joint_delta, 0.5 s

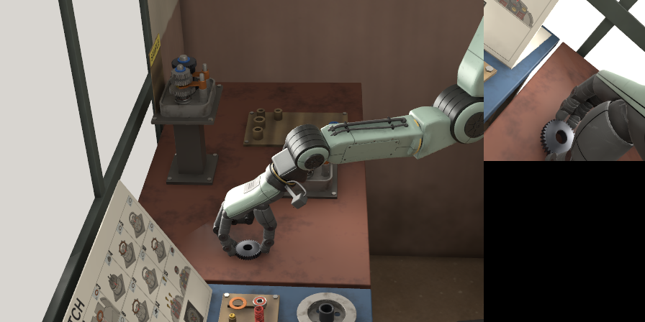R joints -46 15 82 -17 -64 28, 531 410 19, 0 0 -100, 94 35 0, 48, tips 19 21 149, 31 88 151, 8 88 150, -13 48 80. Torso joints 757. Base. Camera -75 1550 1079, 39 -74 -55, -90 -44 -5

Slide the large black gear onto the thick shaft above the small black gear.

R500501497500500500482t502518497i499492498m500494498r500500495 B500500500
